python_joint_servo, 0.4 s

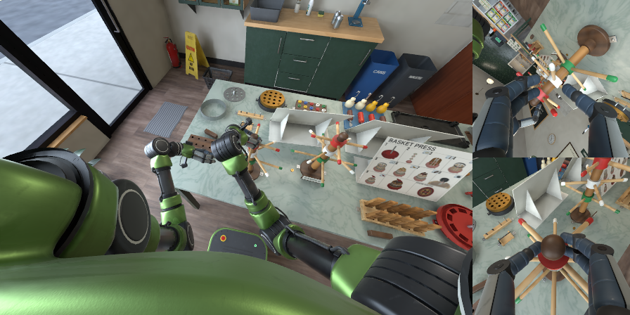R joints -49 15 115 -40 -82 153, 529 23 345, 53 -56 -64, -72 -70 1, 26, tips 0 -21 144, 12 22 147, -12 22 146. L joints 29 -5 120 45 -95 -130, 444 198 259, 11 -93 -35, 70 32 -63, 34, tips 0 26 145, 12 -25 147, -12 -25 147. Torso joints 729. Base. Camera 100 15 898, 49 10 -87, 20 -98 0
right.servo_j([-0.853, 0.266, 2.003, -0.701, -1.440, 2.663])
right.gripper.move(0.026)
right.move_thumb(0.000, -0.021, 0.144)
right.move_index(0.012, 0.022, 0.147)
right.move_middle(-0.012, 0.022, 0.146)
left.servo_j([0.512, -0.092, 2.094, 0.787, -1.653, -2.268])
left.gripper.move(0.034)
left.move_thumb(0.000, 0.026, 0.145)
left.move_index(0.012, -0.025, 0.147)
left.move_middle(-0.012, -0.025, 0.147)
torso.move(0.729)
base.move(0.000, 0.000, 0.000)

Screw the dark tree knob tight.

right.servo_j([-0.840, 0.231, 2.054, -0.615, -1.403, 2.582])
right.gripper.move(0.011)
right.move_thumb(0.000, 0.005, 0.132)
right.move_index(0.012, -0.002, 0.137)
right.move_middle(-0.012, 0.000, 0.138)
left.servo_j([0.513, -0.092, 2.091, 0.787, -1.653, -2.269])
